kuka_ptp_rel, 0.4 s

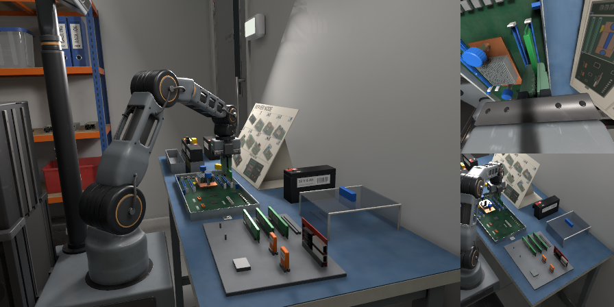R joints -44 26 87 0 67 133, 416 340 64, 0 -1 -100, 100 2 0, 5. Torso joints 402. Base. Camera 152 -783 362, 24 95 -21, 97 -25 -3

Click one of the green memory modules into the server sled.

PTP_REL {A1 0.11, A2 -0.59, A3 1.22, A4 0.22, A5 -1.31, A6 -0.20}
GRIP(0.0)
